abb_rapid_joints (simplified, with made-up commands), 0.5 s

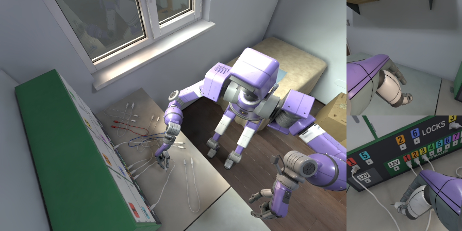R joints 47 48 -18 120 27 -64 103, 570 -218 58, 46 62 -64, 71 -69 -16, 0, tips 15 35 124, 16 56 125, 7 45 63, -10 42 56. L joints 120 68 -61 129 57 -78 99, 540 202 302, 43 -44 -79, -85 -50 -19, 13, tips 15 -27 124, 15 -67 125, 6 -44 74, -10 -40 66. Torso joints 344. Base. Camera 717 36 1006, -40 -37 -84, -59 81 -7
T_ROB_R: MoveAbsJ [46.7,47.6,-18.1,120.5,27.1,-64.0,103.2], v10, fine, tool0;
T_ROB_R: g_MoveTo 0.0;
T_ROB_R: Set_thumb [15.0,35.4,123.7];
T_ROB_R: Set_index [16.4,56.1,125.2];
T_ROB_R: Set_middle [6.9,44.7,63.0];
T_ROB_R: Set_ring [-10.0,42.4,55.8];
T_ROB_L: MoveAbsJ [120.1,67.9,-61.1,129.0,57.5,-78.4,99.3], v10, fine, tool0;
T_ROB_L: g_MoveTo 12.8;
T_ROB_L: Set_thumb [15.2,-27.3,124.1];
T_ROB_L: Set_index [15.1,-66.5,125.2];
T_ROB_L: Set_middle [6.4,-43.6,74.1];
T_ROB_L: Set_ring [-9.9,-39.7,66.1];
Set_torso [344.1];
Set_base [0.0,0.0,0.0];

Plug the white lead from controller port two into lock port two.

T_ROB_R: MoveAbsJ [55.2,41.7,-15.7,119.7,24.2,-84.7,116.7], v100, fine, tool0;
T_ROB_R: g_MoveTo 0.4;
T_ROB_R: Set_thumb [19.3,65.7,109.2];
T_ROB_R: Set_index [22.4,25.1,108.2];
T_ROB_R: Set_middle [6.8,44.2,63.2];
T_ROB_R: Set_ring [-10.0,41.9,56.1];
T_ROB_L: MoveAbsJ [120.2,67.9,-61.1,129.0,57.6,-78.5,99.3], v10, fine, tool0;
T_ROB_L: g_MoveTo 13.0;
T_ROB_L: Set_thumb [15.6,-26.4,124.4];
T_ROB_L: Set_index [14.9,-66.2,125.1];
T_ROB_L: Set_middle [6.3,-43.8,74.3];
T_ROB_L: Set_ring [-9.9,-40.0,66.7];
Set_base [0.2,0.0,0.0];
